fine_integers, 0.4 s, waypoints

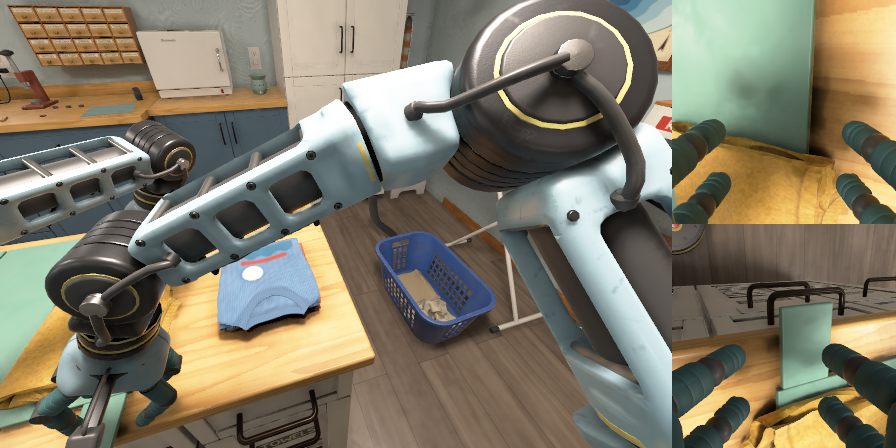R 330 180 900, 1 42 -91, 1 91 42, 44, tips 18 -30 131, 19 30 131, -19 30 131, -19 -30 131. L 566 193 904, 0 40 -91, -1 -91 -40, 68, tips 18 42 131, 19 -42 131, -19 -42 131, -19 42 131. Base. Camera 137 -25 1253, 76 -24 -60, -30 -95 0
33031,18010,90039,213,30631,6660,4408,1847,-3015,13143,1857,3013,13096,-1857,2970,13101,-1857,-3013,13136,56580,19298,90364,-27246,119,76,6759,1836,4182,13106,1857,-4197,13101,-1857,-4195,13128,-1857,4169,13095,0,0,0

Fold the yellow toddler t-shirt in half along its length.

29735,18131,89870,229,29671,10061,4415,1847,-3025,13142,1857,3023,13091,-1857,3053,13095,-1857,-3024,13132,57581,19949,90524,-24979,72,-31,6816,1838,4203,13106,1857,-4242,13095,-1857,-4278,13104,-1857,4148,13073,2,-9,0
